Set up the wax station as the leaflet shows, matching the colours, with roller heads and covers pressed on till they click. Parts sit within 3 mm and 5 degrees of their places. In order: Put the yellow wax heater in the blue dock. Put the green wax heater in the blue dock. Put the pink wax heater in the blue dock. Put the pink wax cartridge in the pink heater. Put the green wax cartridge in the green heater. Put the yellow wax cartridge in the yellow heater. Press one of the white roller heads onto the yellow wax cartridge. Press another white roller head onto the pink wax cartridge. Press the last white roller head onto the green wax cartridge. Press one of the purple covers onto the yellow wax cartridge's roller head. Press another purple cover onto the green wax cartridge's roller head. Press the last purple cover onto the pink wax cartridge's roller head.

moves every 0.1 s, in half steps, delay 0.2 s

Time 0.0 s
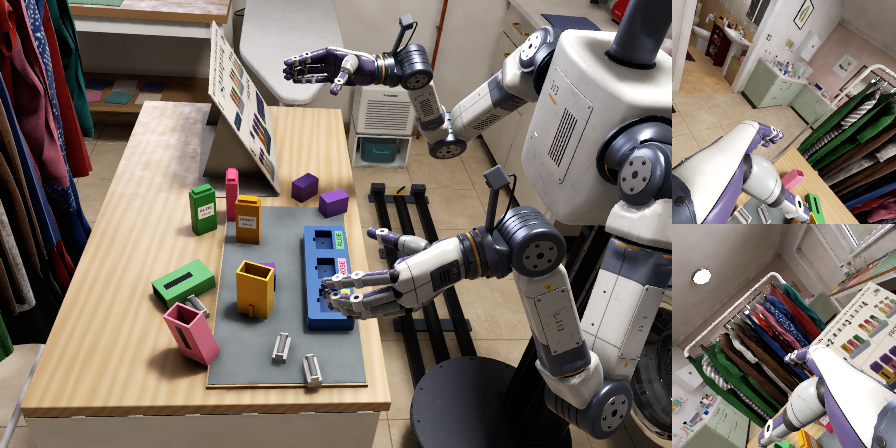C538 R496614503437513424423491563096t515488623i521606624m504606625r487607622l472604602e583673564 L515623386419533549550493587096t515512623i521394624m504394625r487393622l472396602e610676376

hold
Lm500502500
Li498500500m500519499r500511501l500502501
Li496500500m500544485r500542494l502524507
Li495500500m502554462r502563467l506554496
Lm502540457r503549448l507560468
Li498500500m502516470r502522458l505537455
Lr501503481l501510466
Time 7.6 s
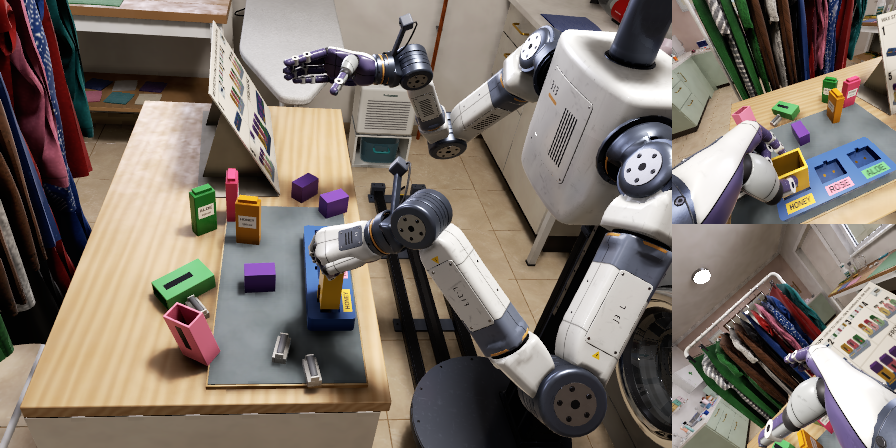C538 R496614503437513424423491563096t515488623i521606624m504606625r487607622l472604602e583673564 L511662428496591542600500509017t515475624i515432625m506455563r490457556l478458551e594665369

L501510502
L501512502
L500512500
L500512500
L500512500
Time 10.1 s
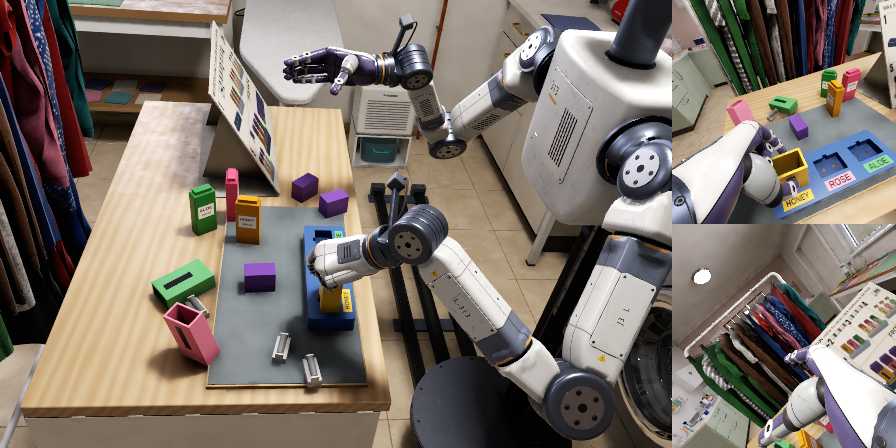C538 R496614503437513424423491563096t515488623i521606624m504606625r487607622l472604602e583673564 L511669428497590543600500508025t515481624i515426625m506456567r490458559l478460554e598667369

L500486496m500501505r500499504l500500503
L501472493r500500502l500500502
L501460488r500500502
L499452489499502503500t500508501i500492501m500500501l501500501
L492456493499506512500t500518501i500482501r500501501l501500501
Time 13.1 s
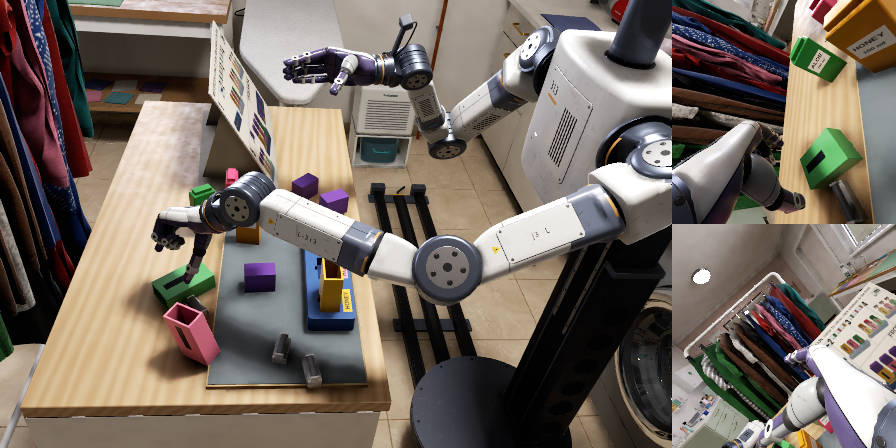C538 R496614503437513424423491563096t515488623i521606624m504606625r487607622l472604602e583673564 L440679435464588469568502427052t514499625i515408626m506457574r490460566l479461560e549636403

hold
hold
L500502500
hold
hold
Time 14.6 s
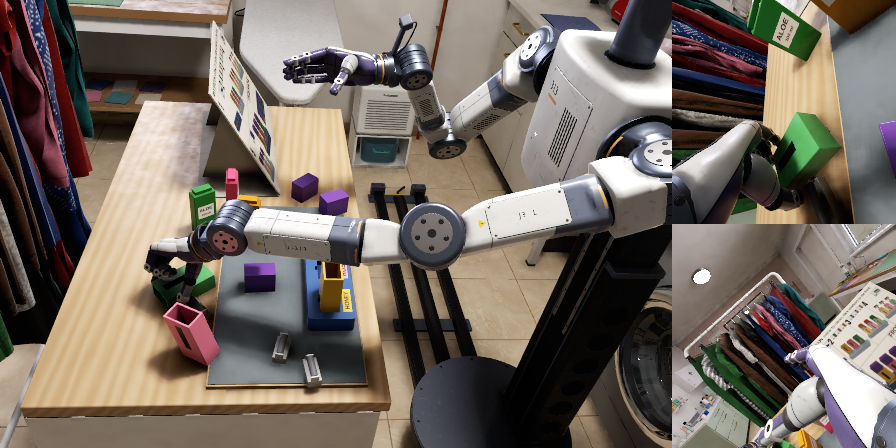C538 R496613503437513424423491563096t515488623i521606624m504606625r487607622l472604602e583673564 L437692432465588467568499426043t515494625i515413626m506457574r490460566l479461560e547634414

Li500504500m500499500r500499500l501500500
Li500505500m500500501r500500501
Lt500498500i500504500m500500501l500500501
Lt500498500i500505500
Lt500498500i500505500
Lt500502500i500501500
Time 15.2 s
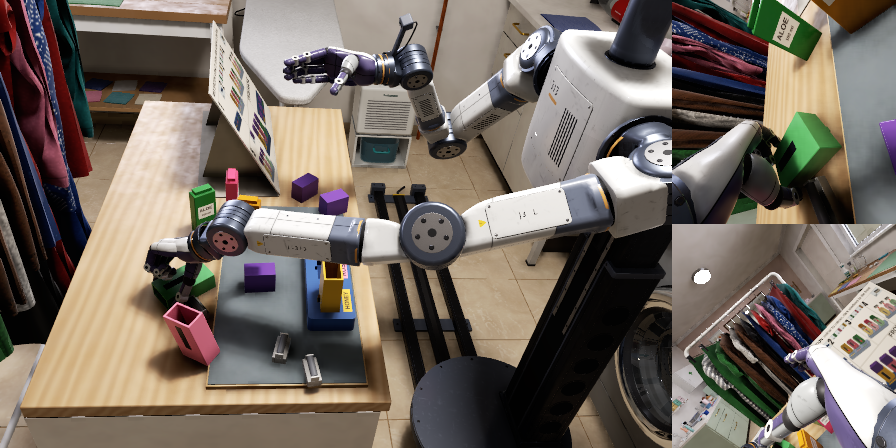C538 R496614503437513424423491563096t515488623i521606624m504606625r487607622l472604602e583673564 L437692432465588467568499426038t515492625i515420626m506456574r490460566l478461560e547634414

Lt501497500i501504500m500500498r500500498l500500499
Lt501496500m500500497r500500497l501500497
Lt500495500m500500497r500500497
Lt500494499i500505499m500500497r500500497l501500497
Lm500500497r500500497
Lm500500497r500499498l500499498
Lt500495500r500499498
hold
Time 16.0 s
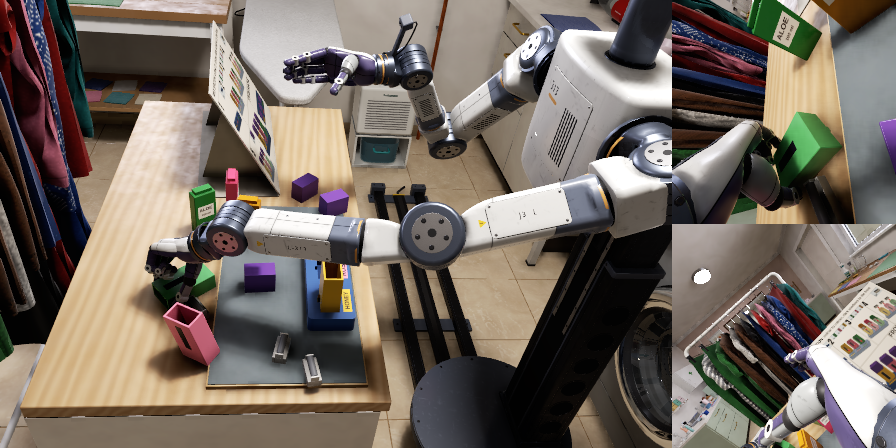C538 R496614503437513424423491563096t515488623i521606624m504606625r487607622l472604602e583673564 L437692432465588467568499426036t515490624i515421625m506456568r490459561l479460555e547634414

L503486503
L508464507
L516444515
L526436523
L533442529
L534456531
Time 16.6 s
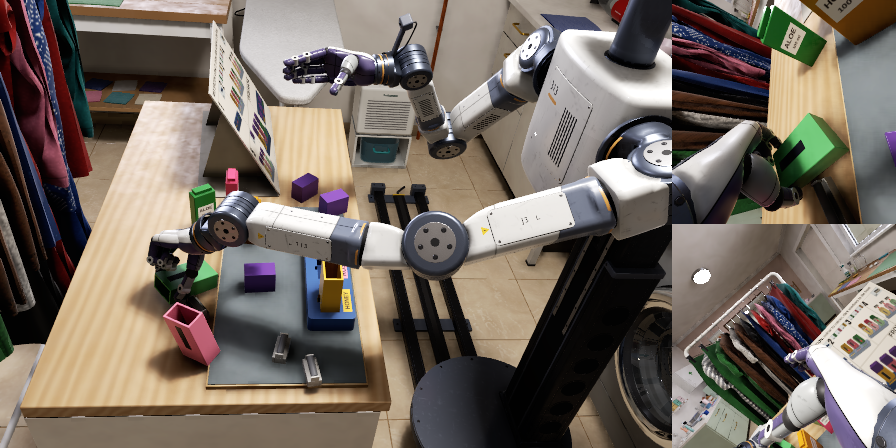C538 R496614503437513424423491563096t515488623i521606624m504606625r487607622l472604602e583673564 L440683435465587467568499426036t515490624i515421625m506456568r490459560l479460555e549636406

L526472523
L514488511
L503498503
hold
hold
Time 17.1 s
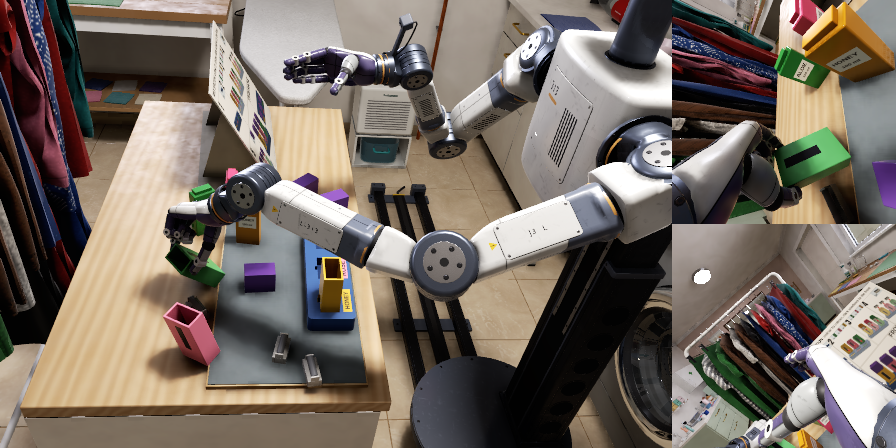C538 R496614503437513424423491563096t515488623i521606624m504606625r487607622l472604602e583673564 L445676440465587467568500426036t514490624i515420625m506456568r490459560l479460555e550638402

L500498500t501493500i501508500e498492495
Lt502485499i502516498m500500499
Lt502476496i503525495m500500498r499499498l500499499
Lt502474496i503526494m500500497l500499498
Lt502473495i503528494r500499498
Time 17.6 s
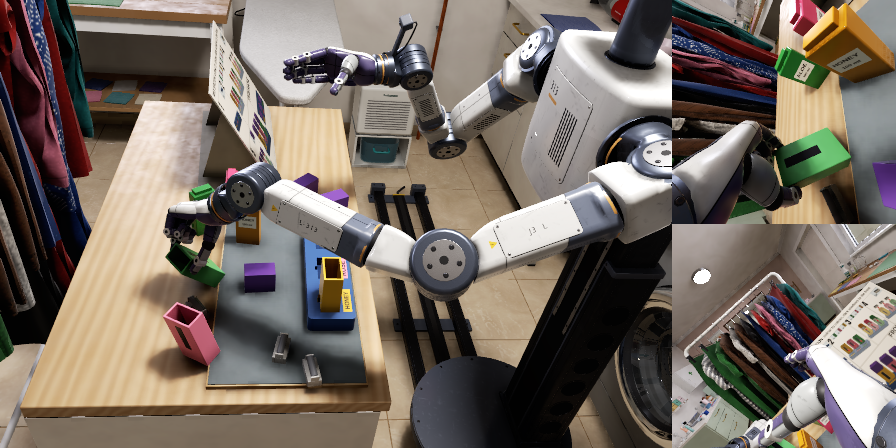C538 R496614503437513424423491563096t515488623i521606624m504606625r487607622l472604602e583673564 L445676440465588467568499426035t515489624i515421625m506456567r490459560l479460555e550637401

Lm500499498r500499498l500499498
Lm500499498r500499498
L500486500
L500464500
L511440506496506506500
L533426515490516511500
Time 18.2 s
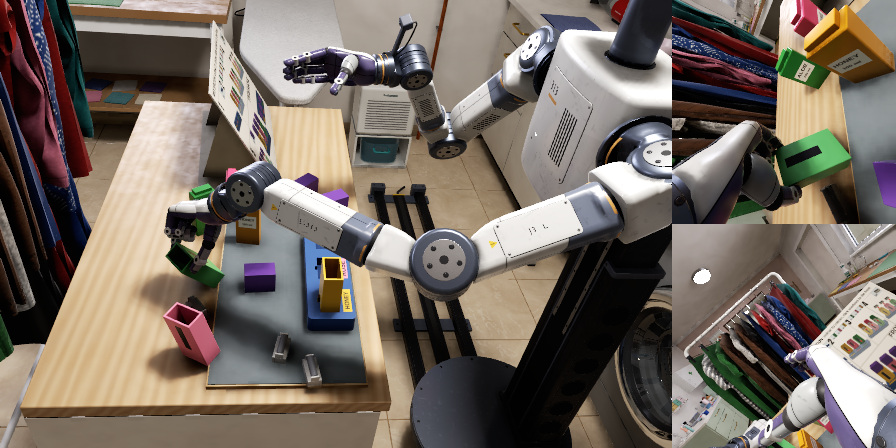C538 R496614503437513424423491563096t515488623i521606624m504606625r487607622l472604602e583673564 L445672440465587467568499426035t515488624i515422625m506455563r490457556l478458552e549636401

L561428527486522517500
L583438537485526520500
L597456544486526522500
L600470546486526522500
L603482547486524522500
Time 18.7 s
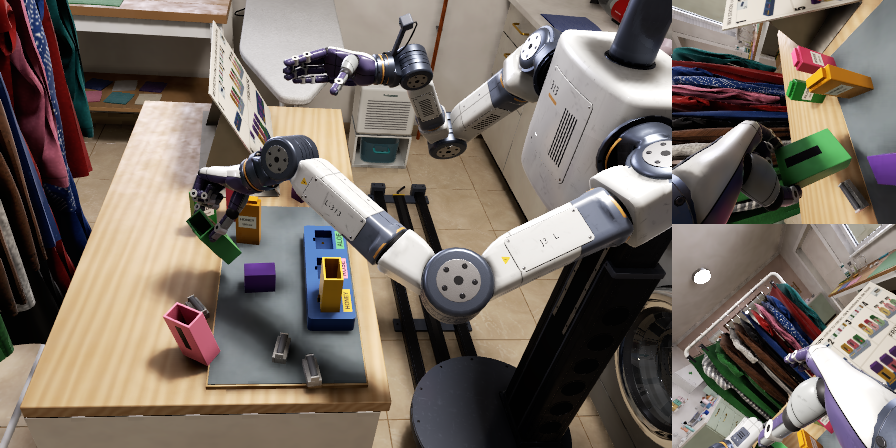C538 R496614503437513424423491563096t515488623i521606624m504606625r487607622l472604602e583673564 L461657448444576466552500415035t515488624i515422625m506455563r490457556l478458551e555638388

L604486549487526524500
L608492549489526525500
L608498548491526524500
L605506547491526524500
L603512547492526526500
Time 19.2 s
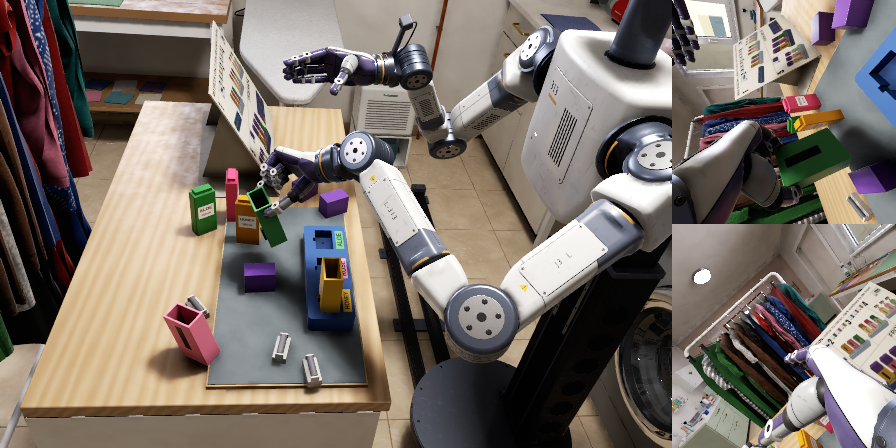C538 R496614503437513424423491563096t515488623i521606624m504606625r487607622l472604602e583673564 L484654458425561473534500406035t515488624i515422625m506455563r490457556l478458552e563646379

L600522546492526526500
L594530543495526527500e546536481
L576536531496524524500e545532479
L550540519498520519500
L527534510500514513500
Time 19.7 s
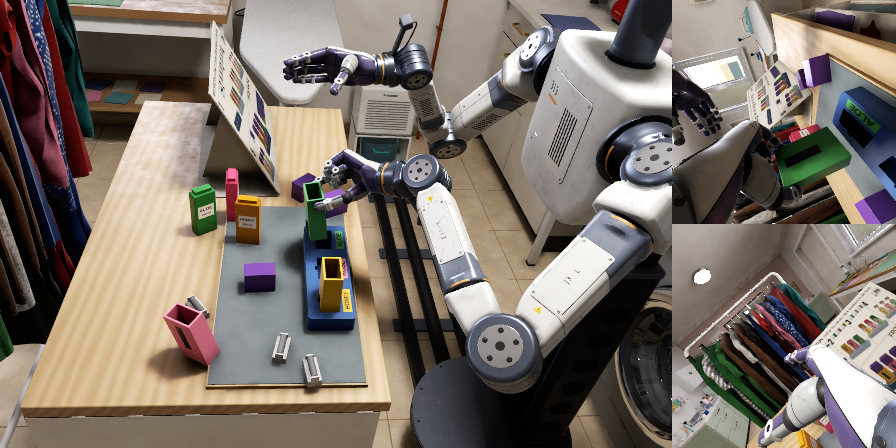C538 R496613503437513424423491563096t515488623i521606624m504606625r487607622l472604602e583673564 L507658469409541488513500401035t515488624i515422625m506455563r490457556l478458551e574655375

L511518506
hold
Lt500473495r500499499l500500499
L500500500
hold
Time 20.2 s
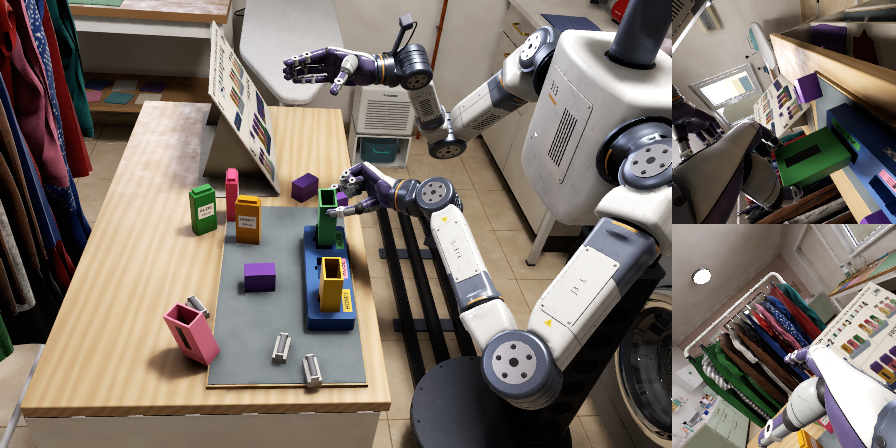C538 R496614503437513424423491563096t515488623i521606624m504606625r487607622l472604602e582673564 L510663471407535493507500400035t515488624i515422625m506455563r490457556l478458551e578658373

hold
L500502500499500503500
L500506500498500505500
L501510502498500505500
L501510502
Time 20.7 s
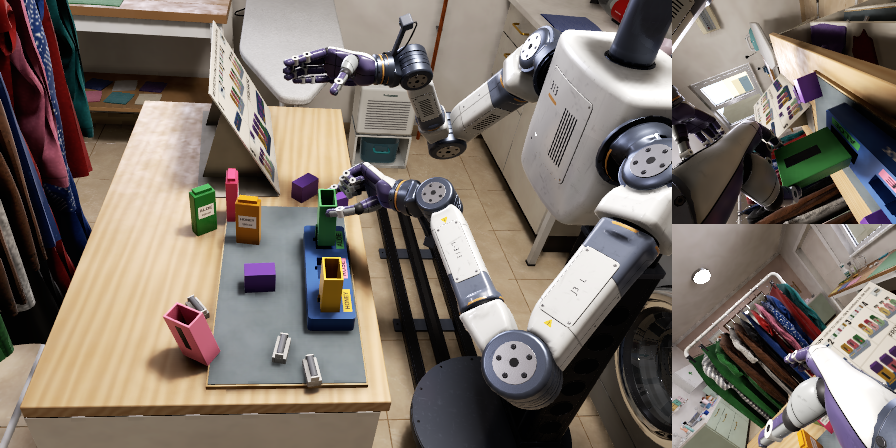C538 R496614503437513424423491563096t515488623i521606624m504606625r487607622l472604602e583673564 L510663471406533493507499400035t514488624i515422625m506455563r490457556l478458551e579658373

L500510500
L499512498
L499514498
L500514500
L500512500
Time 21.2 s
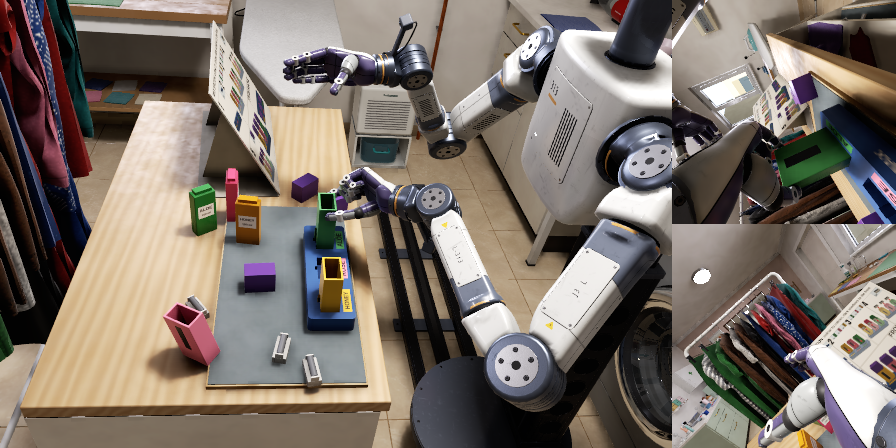C538 R496614503437513424423491563096t515488623i521606624m504606625r487607622l472604602e583673564 L510666471406533493507499400035t514488624i515422625m506455563r490457556l478458551e581660373

L500510500
L500512500
L500512500
L500512500
hold
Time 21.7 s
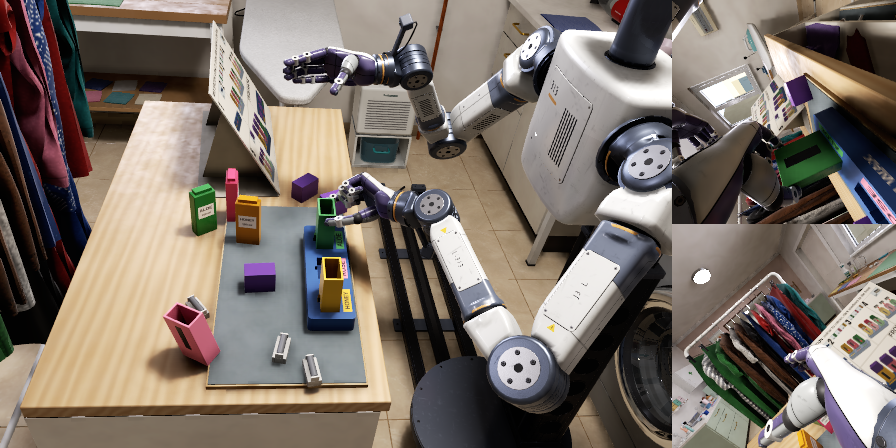C538 R496614503437513424423491563096t515488623i521606624m504606625r487607622l472604602e583673564 L510669471406533493507499400035t514488624i515422625m506455563r490457556l478458551e582661373

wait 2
Lt502474496i503526494
L500500500t501488499i502513498
L500498500t500501500i500499500
Lt500502500i500498500
Lt500504500i500496500
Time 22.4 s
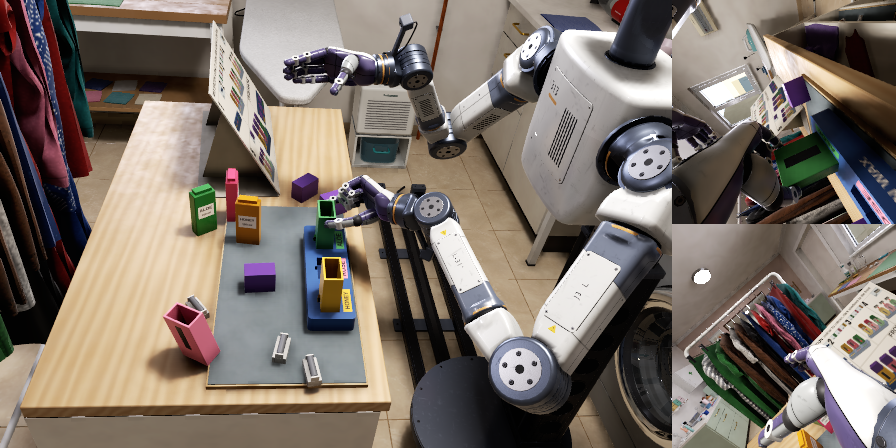C538 R496614503437513424423491563096t515488623i521606624m504606625r487607622l472604602e583673564 L510670471406533493507499400037t514490624i515420625m506455563r490457556l478458551e583662373

Lt500506500i500492500m500501503r500502502l501501502
Li500493500m500501507r500501504l500501503
Lt500501500i500496500m500502507r500502507l501502506
Lm500500506l500501504
Li500501500m500500504r500500504l500500503
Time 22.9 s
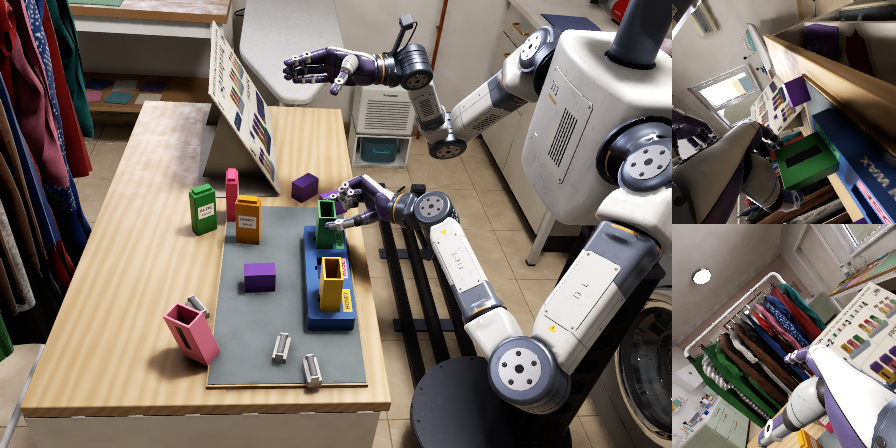C538 R496614503437513424423491563096t515488623i521606624m504606625r487607622l472604602e583673564 L510670471406533493507499400046t514496624i515412625m506457569r490458560l478459554e582662373

L504496500t500499500m500499503r500500502l500500502
L513486500m500500502r500500502
L525476502
L534466502r500501501l501500501
L531460501r500501501
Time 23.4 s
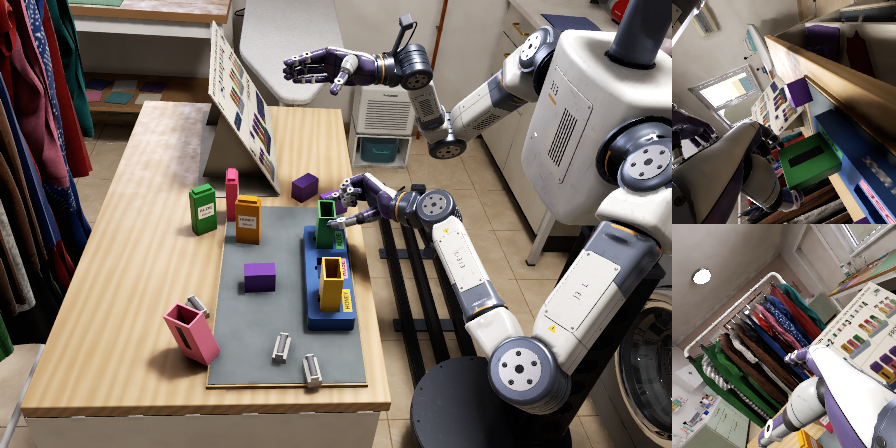C538 R496614503437513424423491563096t515488623i521606624m504606625r487607622l472604602e583673564 L513666471406533493507499400044t514494624i515413625m506457574r490459565l478460558e582661373

L518452501
L504450500l500501501
L499450503
L500462500
L500480500
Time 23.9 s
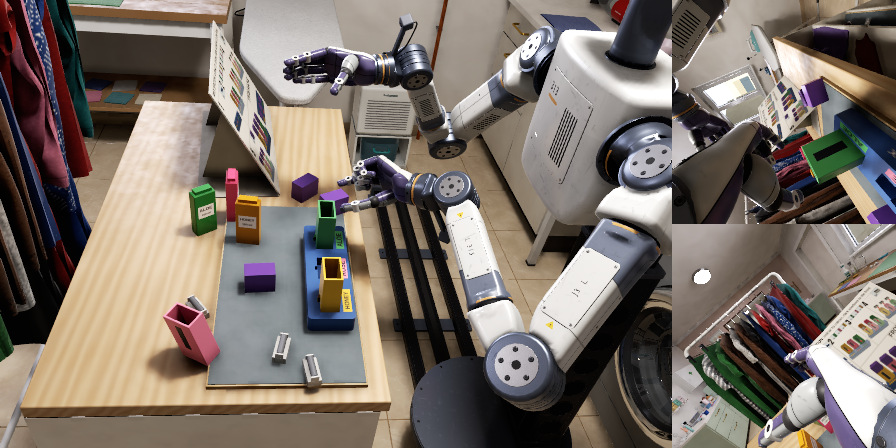C538 R496614503437513424423491563096t515488623i521606624m504606625r487607622l472604602e583673564 L516656472406533493507499400044t514494624i515413625m506457574r490460566l479461559e579658373

hold
hold
hold
B500503504
B500512517
B500525534
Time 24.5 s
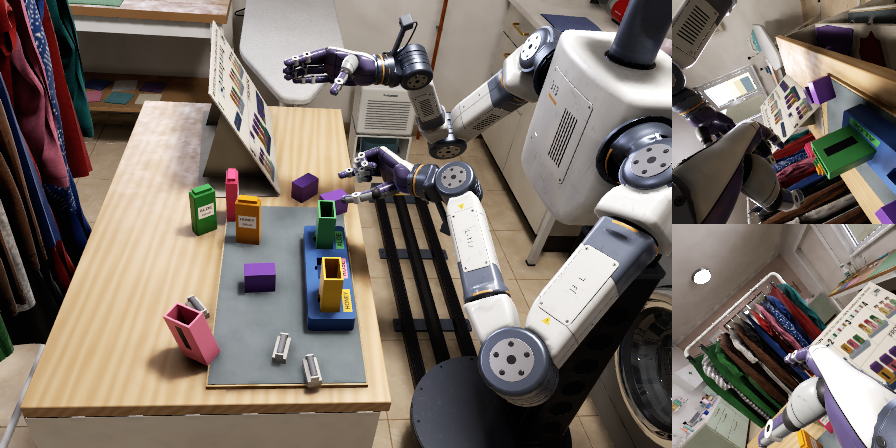C538 R496614502437513423422492562096t515488623i521606624m504606625r487607622l472604602e582673563 L516653471406533493507499400044t514494624i515413625m506457574r490460566l479461559e578657373

B501536550
B502543560
B504546564
B506544561
B507537552
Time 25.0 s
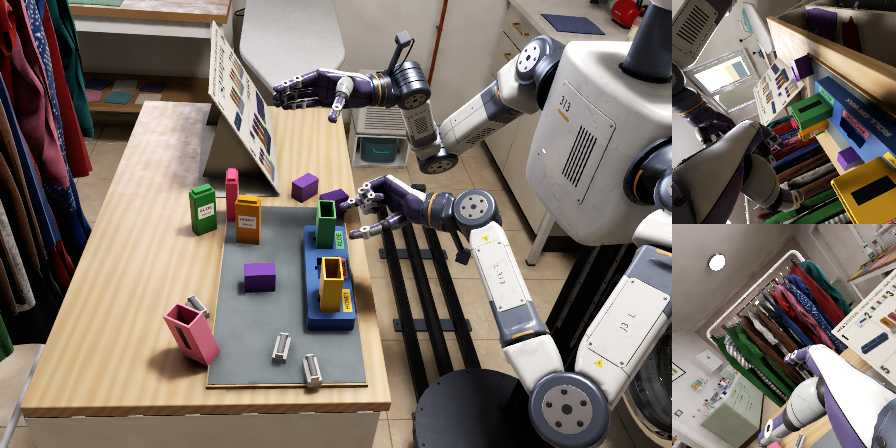C538 R495614455452513413412491547096t515488623i521606624m504606625r487607622l472604602e568673532 L521653428409533475526499403044t514494624i515413625m506457574r490460566l479461559e599657344

B507526539
B504514522
hold
hold
hold
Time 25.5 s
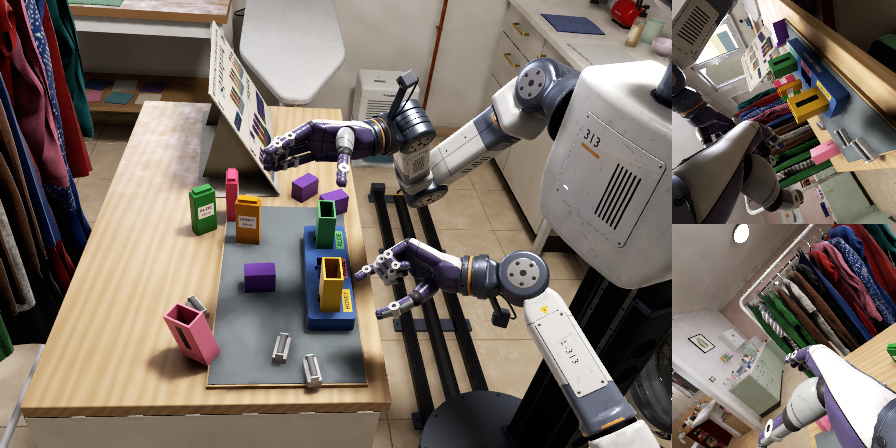C538 R497614424463513408407491536096t515488623i521606624m504606625r487607622l472604602e560673510 L526654400412533465537500407044t514494624i515413625m506457574r490460566l479461559e614657327

hold
hold
hold
hold
hold
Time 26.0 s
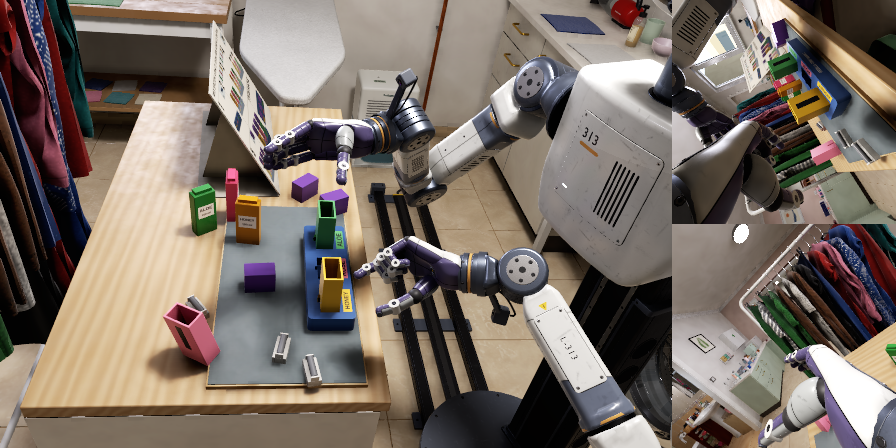C538 R497614426463513408407491536096t515488623i521606624m504606625r487607622l472604602e561673511 L526653402412533465537499407044t514494624i515413625m506457574r490460566l479461559e614657328

hold
hold
hold
Ri499500500m500493500r500499500
Ri497500500m500467494r500480501l501492504
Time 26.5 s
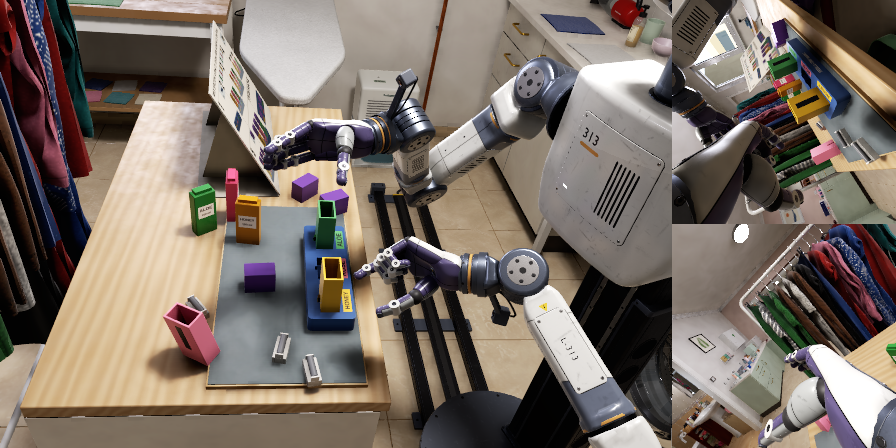C538 R497614426463513408407491536096t515488623i521606624m504606625r487607622l472604602e561673510 L526653402412533464537499407044t514494624i515413625m506457574r490460566l479461559e614657328

Ri495500500m501445473r501448487l503463506
Ri495500500m502450457r502438457l507439486
Rm502474462r502460448l506448460
Rr502488462l504475456
Rm500498493r501499488l500497475
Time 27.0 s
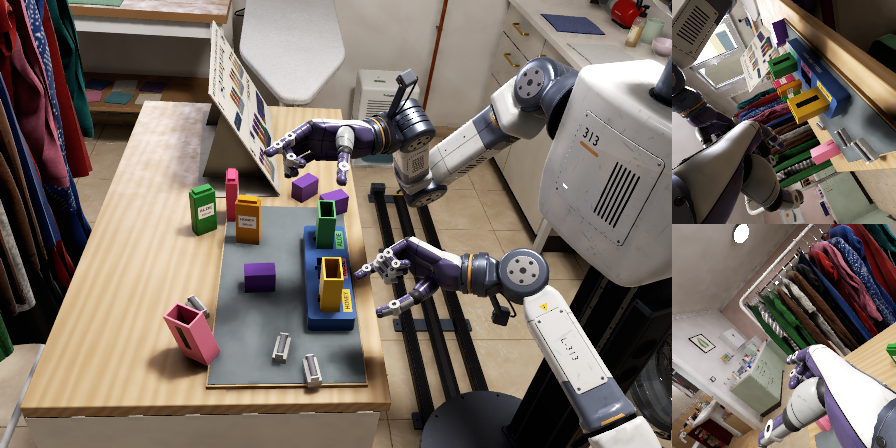C538 R497614426463513408407491536073t515488623i516605624m505547590r489544593l477550599e561673510 L526653402412533464537499407044t514494624i515413625m506457574r490460566l479461559e614657328

Rm500499494r500500498l500500492
Rr500500498l501500498
Rr500500497l500500496
R495502498505500502500t500510502i500484502
R486504493513500505500t500512502i500483502
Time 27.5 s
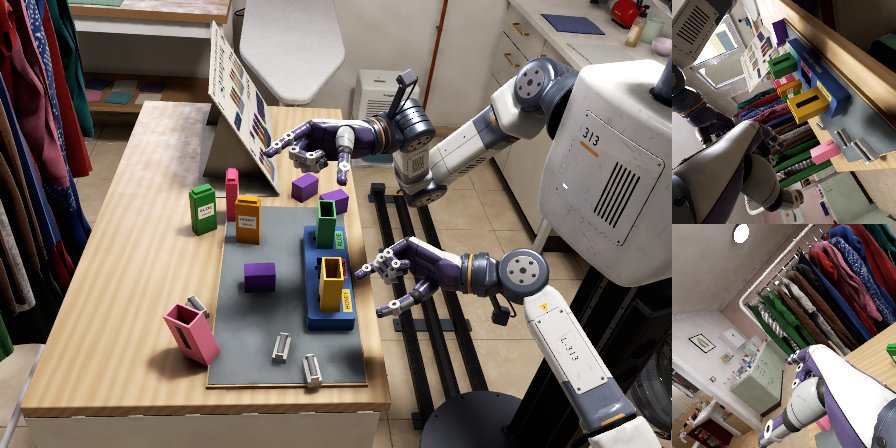C538 R497614426463513408407491536071t515488623i515605624m506543574r490540567l479539562e561673510 L526653402412533464537499407044t514494624i515413625m506457574r490460566l479461559e614657328

R476508487522500510500t500513501i500486501
R469510481530500513500t500510500i500489500
R466510478535500515500t500509500i500491500
R468510477535498515500t500510500i500497500
R469512477538498516500t500501500i500499500
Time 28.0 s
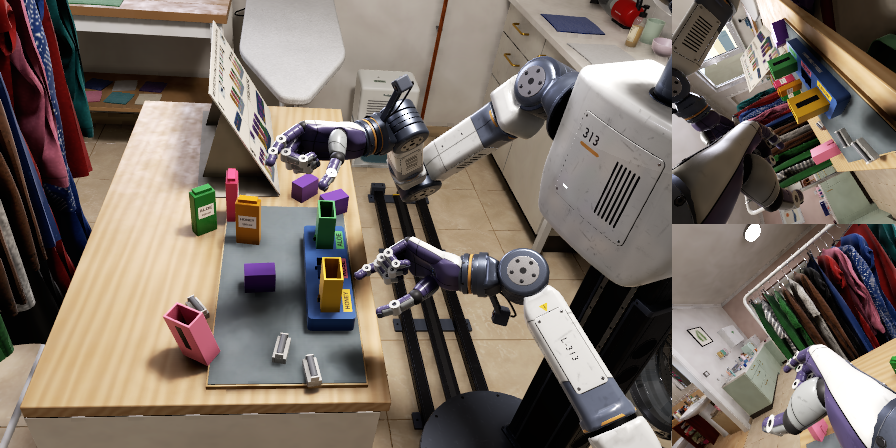C538 R492616423462525411408479534044t515504625i515584626m506543574r490540567l478539560e554668511 L526653402412533464537499407044t514494624i515413625m506457574r490460566l479461559e614657328

R470512478537496514500t500509499i501488498m500500498r500501498l501501499e460460509
R471512480537496514500t500501500i500498500m500501500r500501500l501500500e460458509
R471514480537494514500t500503500m500500501
R471514480537494514500
R473512479536492512500i500502500
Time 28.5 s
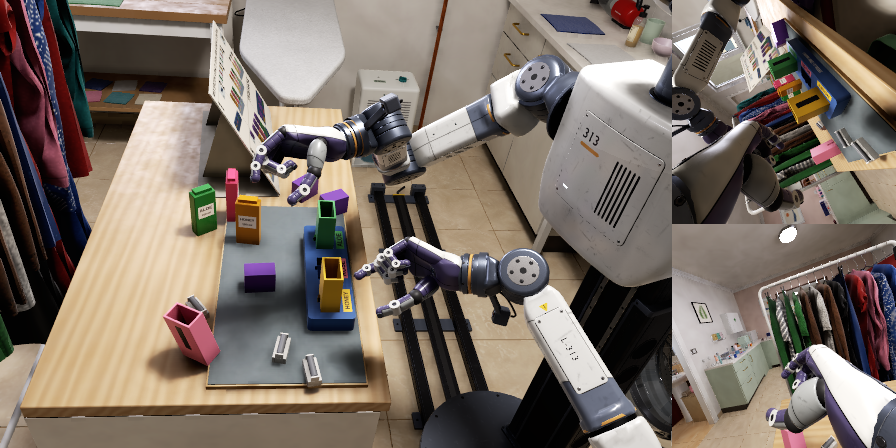C538 R484620418459549423412457519033t515512625i515578626m506544574r490541566l479539560e544659513 L526653402412533464537499407044t514494624i515413625m506457574r490460566l479461559e614657328

R473514479535492510500
R473514479538490511500
R474516481538490511500
R474516481537490509500
R476518480536490508500
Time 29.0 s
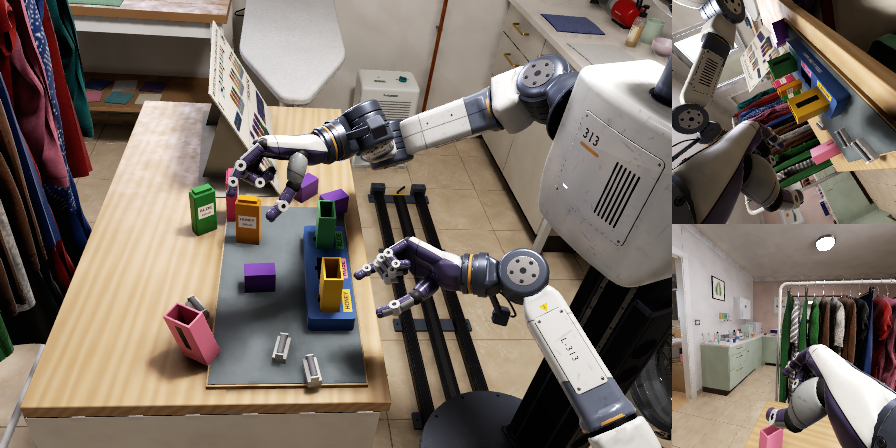C538 R477624413459567439416446497033t515513625i515580626m506543574r490541566l479539560e537650512 L526653402412533464537499407044t514494624i515413625m506457574r490460566l479461559e614657328

R476516480536488508500e472458491
R476518480536488508500
R474520481536488508500
R476522480537486505500
R478520481537486503500
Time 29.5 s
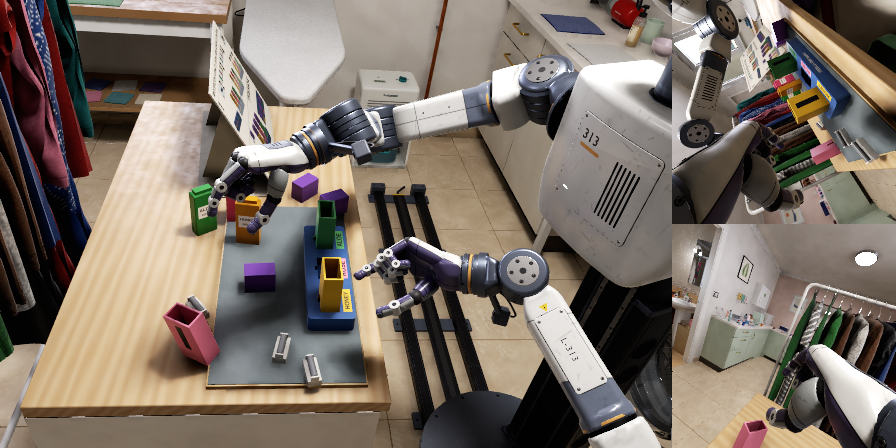C538 R471630409459581458421445472033t515513625i515580626m506543574r490541566l479539560e530641509 L526653402412533464537499407044t514494624i515413625m506457574r490460566l479461559e614658328

R478522481537486503500
R478524481537486503500
R476526482537484503500
R476528482536484501500
R479530483535484499500
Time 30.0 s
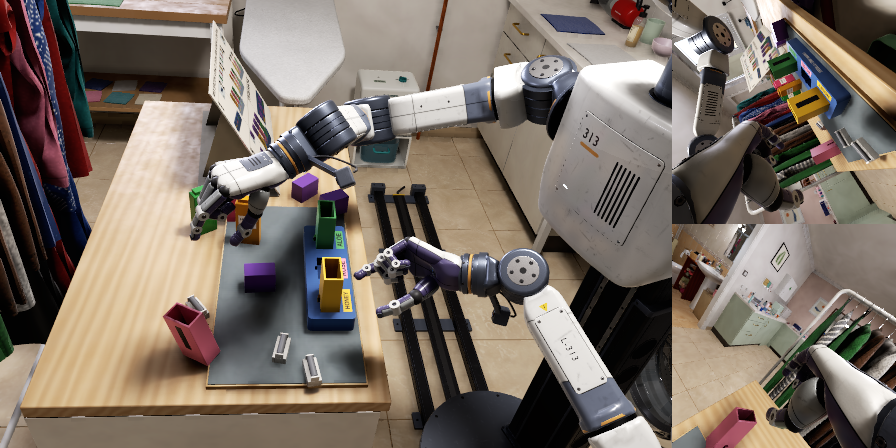C538 R465636405460590481428456446033t515513625i515580626m506543574r490541566l479539560e525633502 L526653402412532464537499407044t514494624i515413625m506457574r490460566l479461559e614658328

R481532482537484499500
R481532482537486499500
R481536482536486497500
R482540484535484495500
R482546484535484495500
